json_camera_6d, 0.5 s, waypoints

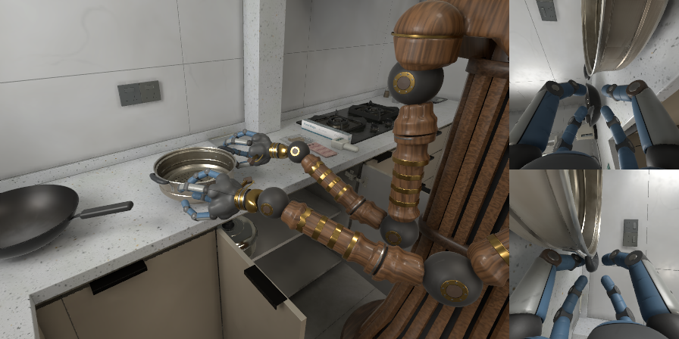R -94 -88 1229, -90 -9 44, 22 -94 27, 47, tips 0 -33 178, 33 0 179, 0 33 179, -33 0 179. L -195 70 927, -86 -6 50, 45 35 82, 46, tips 0 33 179, 33 0 179, 0 -33 178, -32 0 179. Camera 1433, 0 -88 -47
{"right": {"position": [-0.094, -0.088, 1.229], "rotation": [-0.385, -0.337, -0.859, 0.221, -0.937, 0.269], "gripper": 0.047, "thumb": [0.000, -0.033, 0.178], "index": [0.033, 0.000, 0.179], "middle": [0.000, 0.033, 0.179], "ring": [-0.033, 0.000, 0.179]}, "left": {"position": [-0.195, 0.070, 0.927], "rotation": [0.223, -0.933, 0.282, 0.451, 0.355, 0.819], "gripper": 0.046, "thumb": [0.000, 0.033, 0.179], "index": [0.033, 0.000, 0.179], "middle": [0.000, -0.033, 0.178], "ring": [-0.032, 0.000, 0.179]}}

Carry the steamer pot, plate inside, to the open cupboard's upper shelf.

{"right": {"position": [-0.098, -0.086, 1.226], "rotation": [-0.379, -0.335, -0.863, 0.217, -0.938, 0.269], "gripper": 0.028, "thumb": [0.000, -0.024, 0.179], "index": [0.024, 0.000, 0.179], "middle": [0.000, 0.023, 0.179], "ring": [-0.022, 0.000, 0.179]}, "left": {"position": [-0.195, 0.070, 0.927], "rotation": [0.223, -0.933, 0.282, 0.451, 0.355, 0.819], "gripper": 0.046, "thumb": [0.000, 0.032, 0.179], "index": [0.033, 0.000, 0.179], "middle": [0.001, -0.033, 0.178], "ring": [-0.032, 0.000, 0.179]}}
